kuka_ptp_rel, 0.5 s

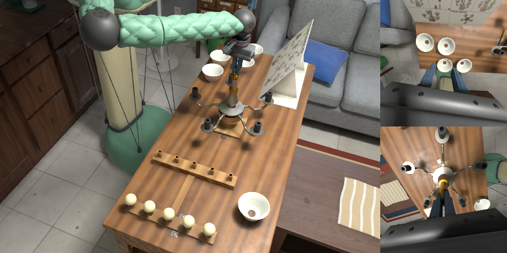R joints 87 49 -98 110 -96 80 150, 730 -206 311, 0 0 -100, -100 -4 0, 6. L joints 89 59 -99 129 -96 83 -110, 591 235 352, 0 0 -100, 0 -100 0, 38. Torso joints 889. Camera 1131 -1228 1101, -36 60 -72, 85 52 1

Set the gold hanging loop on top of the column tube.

R: PTP_REL {A1 -0.11, A2 -0.03, A3 0.03, A4 -0.05, A5 -0.07, A6 -0.03, A7 1.45}
R: GRIP(44.5)
